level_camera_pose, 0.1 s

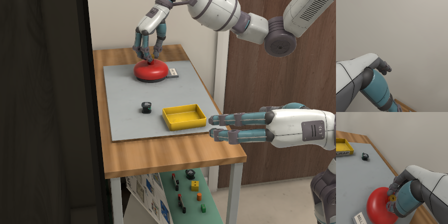R -56 594 1400, -1 100 1, -77 0 -64, 14, tips 21 41 153, 33 75 154, 8 76 154. L 148 441 726, -63 33 70, 77 16 61, 119, tips 21 13 152, 30 -130 154, 6 -130 154. Base. Camera 684, 0 51 86, 100 0 0
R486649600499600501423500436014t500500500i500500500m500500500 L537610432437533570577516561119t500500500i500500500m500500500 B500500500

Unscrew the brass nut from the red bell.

R486648600499600498454498411000t500519493i499492497m500491496 L537610431
